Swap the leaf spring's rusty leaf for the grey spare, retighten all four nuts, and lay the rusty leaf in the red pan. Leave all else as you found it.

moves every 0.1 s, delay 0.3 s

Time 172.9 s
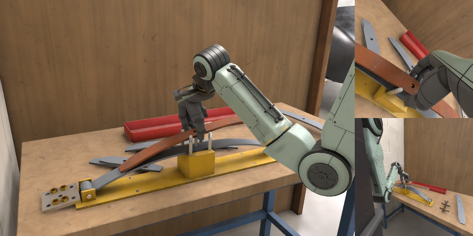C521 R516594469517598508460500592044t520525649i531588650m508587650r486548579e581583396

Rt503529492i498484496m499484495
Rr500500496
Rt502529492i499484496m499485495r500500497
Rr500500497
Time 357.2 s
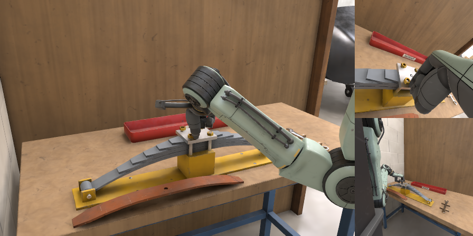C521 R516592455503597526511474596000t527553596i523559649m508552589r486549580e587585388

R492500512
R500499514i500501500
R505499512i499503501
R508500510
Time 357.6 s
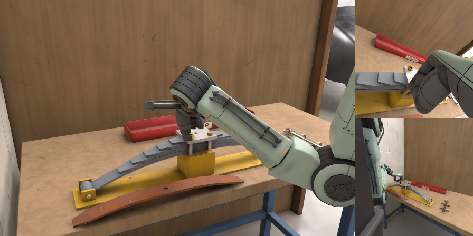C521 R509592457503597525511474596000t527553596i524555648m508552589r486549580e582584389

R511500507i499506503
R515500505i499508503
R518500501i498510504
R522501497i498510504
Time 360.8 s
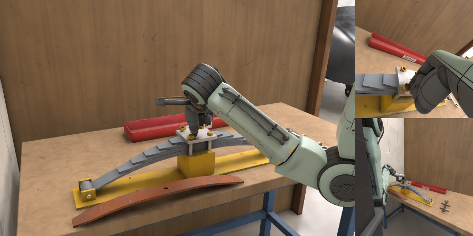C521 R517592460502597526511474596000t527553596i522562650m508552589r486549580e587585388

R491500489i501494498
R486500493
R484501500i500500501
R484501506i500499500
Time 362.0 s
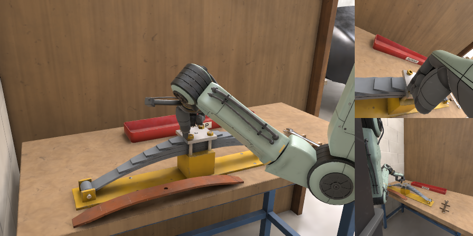C521 R510592461502597525510475596000t527553596i525548645m508552589r486549580e582584390

R523502493i497510503
R515505488i498504501
R501503486i499503501
R492501487i500498499
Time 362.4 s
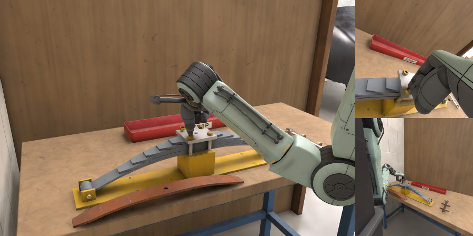C521 R516591460502597525512474596000t527553596i523561650m508552589r486549580e586585389

R489501490i501495499
R487500493i501495499
R483499499i501496499
R481500506i500497499
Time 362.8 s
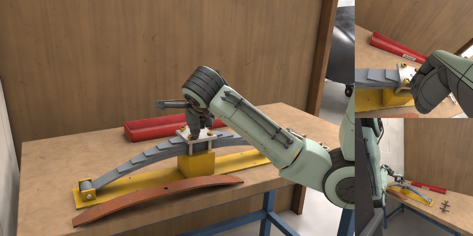C521 R516592455503597526512474596000t527553596i523561650m508552589r486549580e587585388

R489501512
R498500515i500499500
R506499513i500501500
R510500510
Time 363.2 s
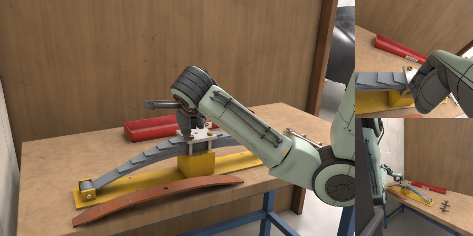C521 R509592457503597526511474596000t527553596i523556649m508552589r486549580e582584389

R511501507
R514501504
R517502499i499503501
R516502494i499503501
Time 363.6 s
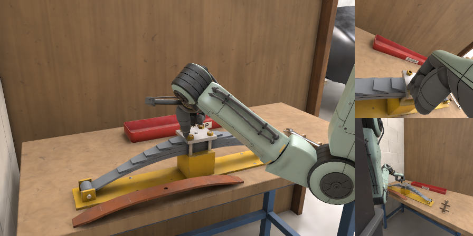C521 R510592461502597526511474596000t527552597i524555648m508552589r486549580e582584390

R513501489
R509500488i500499500
R506500491
R504501494i500498499
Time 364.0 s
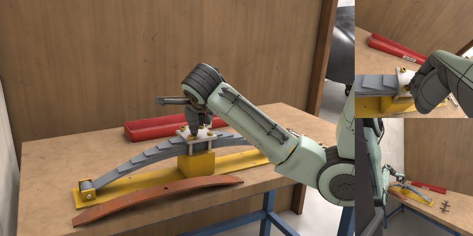C521 R517592460502597525511474596000t527553596i523560650m508552589r486549580e587585388

hold
hold
R500500500i500499500
Ri500500501
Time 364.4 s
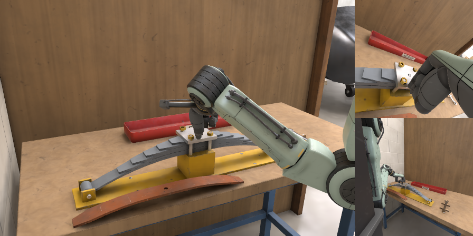C521 R519592457502597526511474596000t527553596i523558649m508552589r486549580e590585387

R500500499
R497500495
R493500490
R486500490
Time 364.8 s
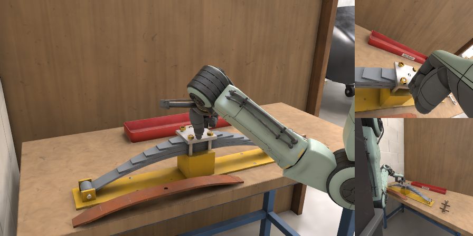C521 R519592457503597526511474596000t527553596i523558649m508552589r486549580e590585387

R482500494
R481500501
R484500508
R491499514
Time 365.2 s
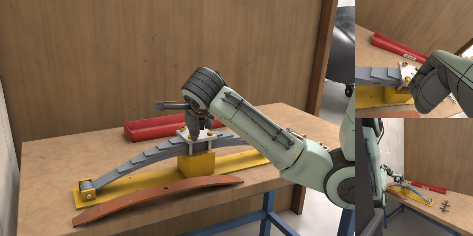C521 R513592453503597526511474596000t527553596i523558649m508552589r486549580e586585388

R498499517
R505500514
R510500510
R513500506
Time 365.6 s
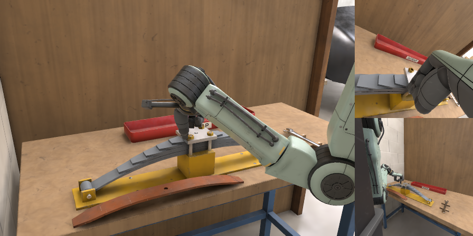C521 R509592458503597525511475596000t527553596i523558649m508552589r486549580e581584390

R514501503
R515501498
R513501494
R510501490
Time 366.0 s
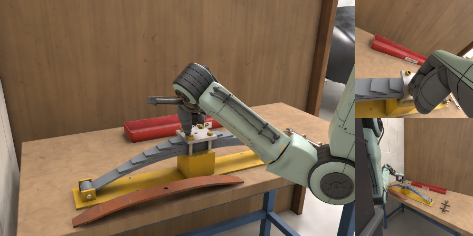C521 R513592462502597525511474596000t527553596i523560650m508552589r486549580e583584390

R508500487i500497499
R503500485
R497500484
R490500487
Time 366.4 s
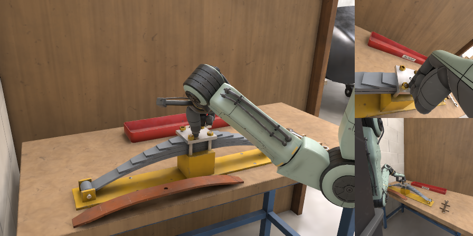C521 R518592458502597526511474596000t527553596i523558649m508552589r486549580e588585388

R483500493
R481500501
R484500508
R491500514
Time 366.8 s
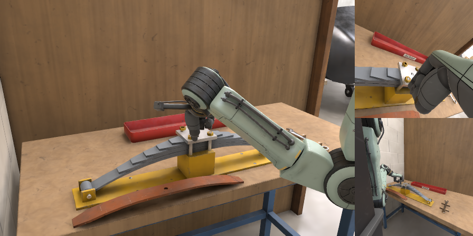C521 R514592453502597526511474596000t527553596i523557649m508552589r486549580e586585388

R498500517
R505500514
R510500510
R512500506i500502501
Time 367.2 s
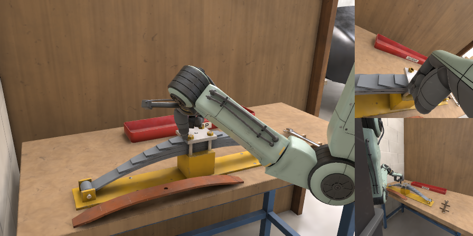C521 R509592458503597525511475596000t527553596i523557649m508552589r486549580e581584390

R515500503i499503501
R516501499
R513501495
R510501490
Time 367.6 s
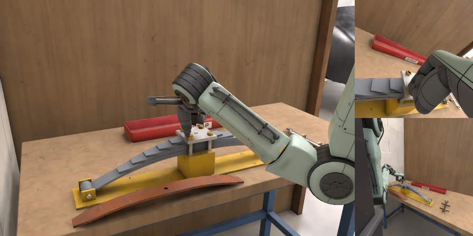C521 R512592462502597525511474596000t527553596i523560650m508552589r486549580e583584390

R507500488i500497499
R502500485
R496500483i500498499
R488500487
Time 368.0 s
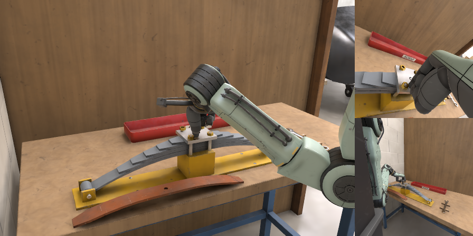C521 R517592458502597526511474596000t527553596i523559649m508552589r486549580e588585388

R481500495
R480500505
R482500513i500499500
R485500521
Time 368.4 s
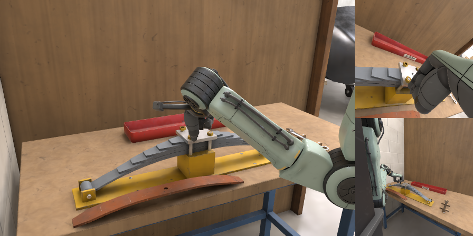C521 R513592453503597526511474596000t527553596i523557648m508552589r486549580e586585388

R486499527i500501500
R487499529
R489499528
R493499523
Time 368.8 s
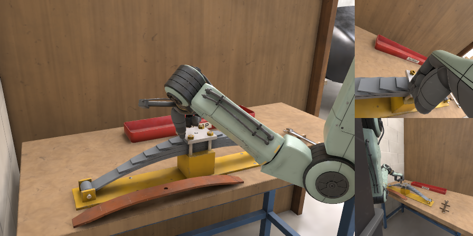C521 R505592462503597525511475596000t527553596i523557649m508552589r486549580e577583392

R498499517
R504500515
R509500515
R514500512
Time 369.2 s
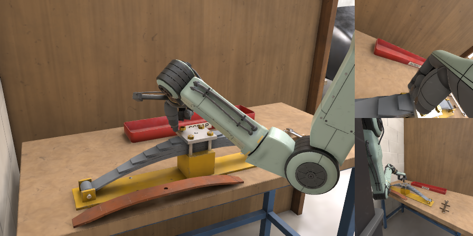C521 R502592472503597525511475596000t527552597i523556649m508552589r486549580e572582396

R517500506
R518500499
R517500492
R512499486
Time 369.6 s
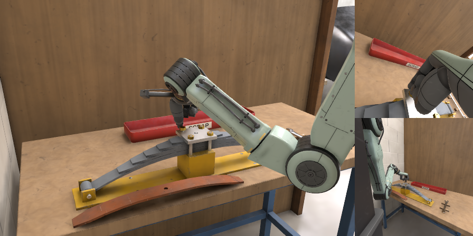C521 R508592477503597525511475596000t527552597i523556649m508552589r486549580e575582396

R507500483
R503501488
R500500494
R499500497
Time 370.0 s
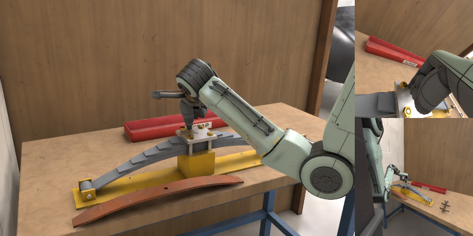C521 R513592472502597526511474596000t527552597i523556649m508552589r486549580e581584393

hold
R500500500
hold
R499500499
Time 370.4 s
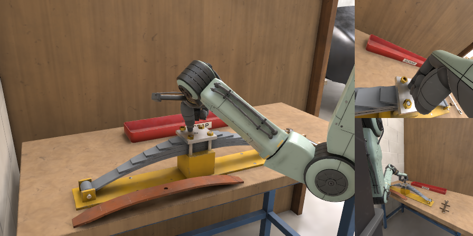C521 R513592470503597526511474596000t527552597i523556649m508552589r486549580e582584392

R496500495
R492500490
R487500490
R483500494
R482500502
R483500508
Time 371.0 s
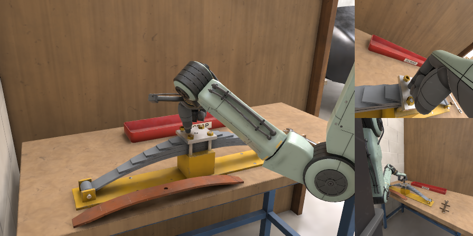C521 R510592467503597526511474596000t527552597i523556649m508552589r486549580e580584392

R490500514
R498500516
R506500514
R510499510
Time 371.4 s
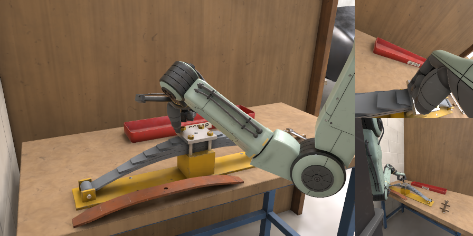C521 R503592469503597525511474596000t527552597i523556649m508552589r486549580e573582395

R513500507i499502501
R515500503i499503501
R516499498
R514499494
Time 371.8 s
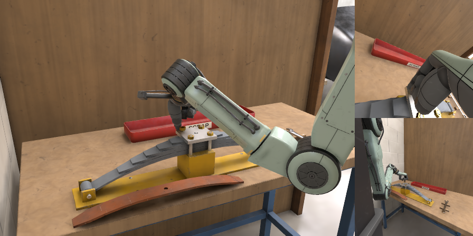C521 R505592474502597525511474596000t527552597i523557649m508552589r486549580e574582396

R511500491i500498499
R507501488
R500500488i500498499
R494501489i501496499
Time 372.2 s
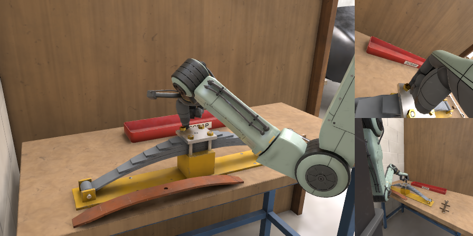C521 R511592473502597525511474596000t527553596i523560650m508552589r486549580e579583394

R489500491
R486500494i500498500
R485500500
R485500506i500501500
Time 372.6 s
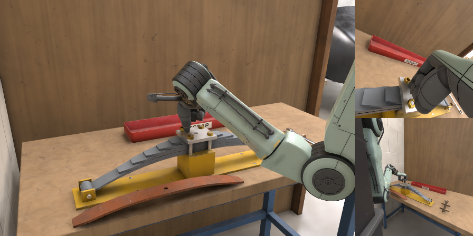C521 R510592468503597526511474596000t527553596i524556648m508552589r486549580e579583392

R491500511
R499500513
R505500512i499502501
R508500510i499502501
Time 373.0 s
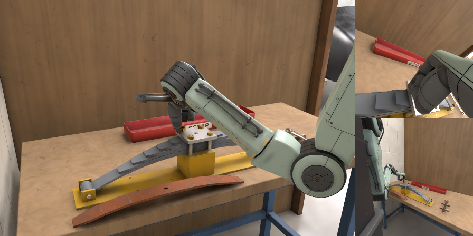C521 R504592470503597525511474596000t527552597i524556648m508552589r486549580e574582395

R512500508i499503501
R515500504i499505502
R518500500
R518500495i499502501
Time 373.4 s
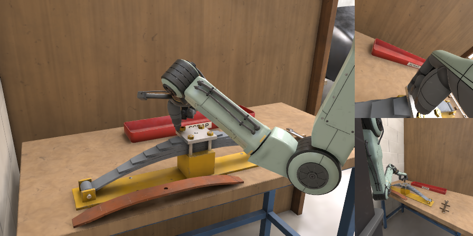C521 R504592474502597525510474596000t527552597i524553647m508552589r486549580e574582396

R511499490i500499500
R505500488
R499501488
R495501489i500498499
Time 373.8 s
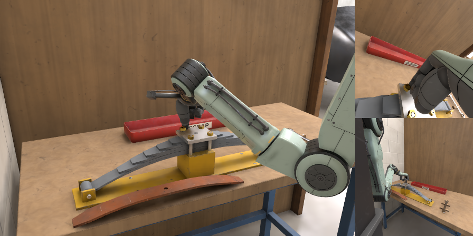C521 R511592473502597525511474596000t527553596i523561650m508552589r486549580e579583394

R491501490i500496499
R487500493
R483500499
R483500506i500501500
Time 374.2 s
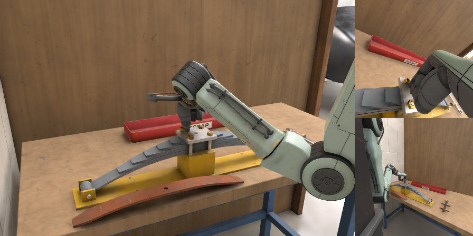C521 R510592468503597526511474596000t527553596i523557649m508552589r486549580e579583392

R491501511
R499500514i500501500
R505499513i500499500
R508500510
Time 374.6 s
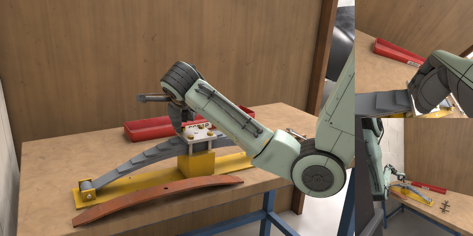C521 R504592470503597526511474596000t527553596i523556648m508552589r486549580e574582394

R511500507i500501501
R515500504i499506502
R518500500i498507503
R521500496i498509503
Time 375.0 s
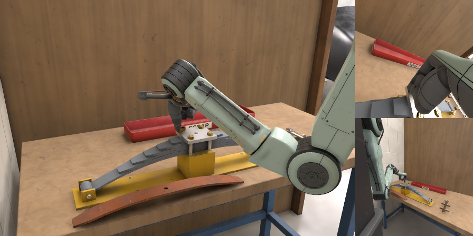C521 R504592474502597525510475596000t527552597i524552647m508552589r486549580e574582396

R519499491i499502500
R512500488i500499500
R505501490i499500500
R503501494i500499500
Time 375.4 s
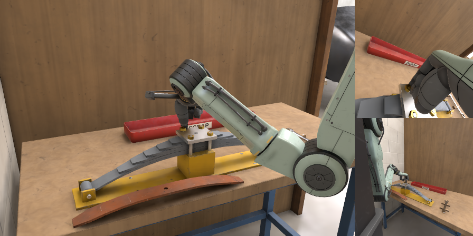C521 R512592473502597525511475596000t527553596i523560650m508552589r486549580e579583394

R502500497
hold
hold
hold
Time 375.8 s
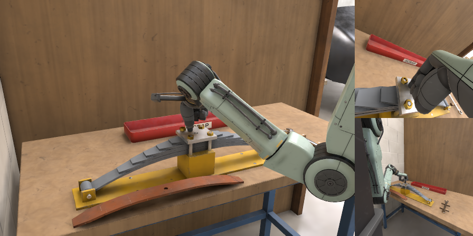C521 R513592470503597526511474596000t527553596i523558649m508552589r486549580e582584392

hold
hold
R494500498
R488500495
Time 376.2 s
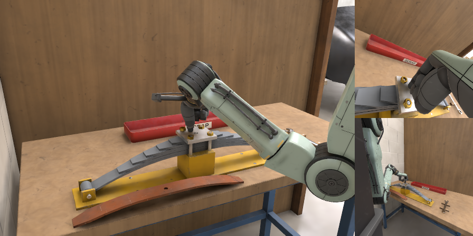C521 R513592470503597526511474596000t527553596i523558649m508552589r486549580e582584392

R486500494
R486500494i500499500
R483500499
R483500507
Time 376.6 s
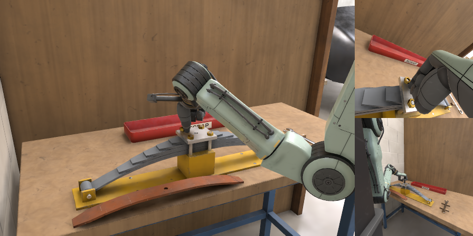C521 R510592468503597526511474596000t527553596i523558649m508552589r486549580e579583393

R491500511
R499499513i500501500
R505499513
R509500511
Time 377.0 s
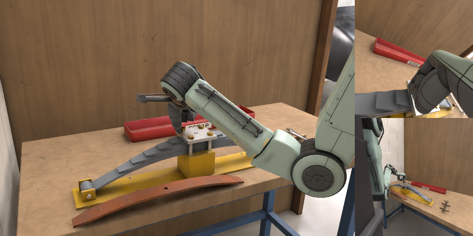C521 R504592470503597525511474596000t527553596i523556649m508552589r486549580e574582394

R512501507
R515501504
R517500499i499504501
R515500493i499503501
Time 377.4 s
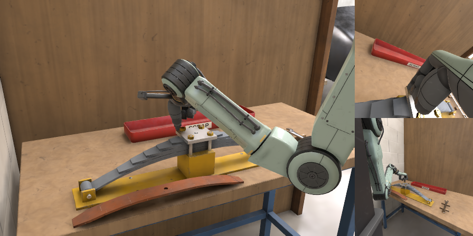C521 R505592474502597526511474596000t527552597i524556648m508552589r486549580e574582396

R510500489i499500500
R505500488
R499500488i500497499
R495500489
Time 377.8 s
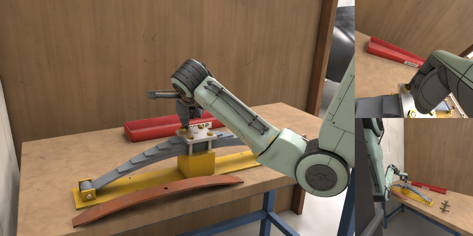C521 R511592473502597525511474596000t527553596i522561650m508552589r486549580e579583394

R491500490
R487500493i500497499
R482501499i500497499
R479501506i500497499
